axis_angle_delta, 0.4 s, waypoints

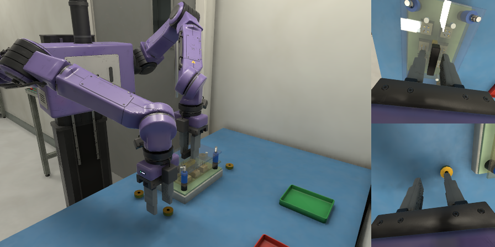R 621 -71 54, 0 0 -100, -16 99 0, 42. L 536 103 106, 0 0 -100, 99 16 0, 30. Base. Camera 1050 -369 457, -70 62 -35, 66 75 1

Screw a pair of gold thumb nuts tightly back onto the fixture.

right position: -0.3 1.9 0.0
left position: -1.2 2.1 2.9; rotation: 0.00 0.00 1.00 11.4
base: 0.0 0.0 0.0
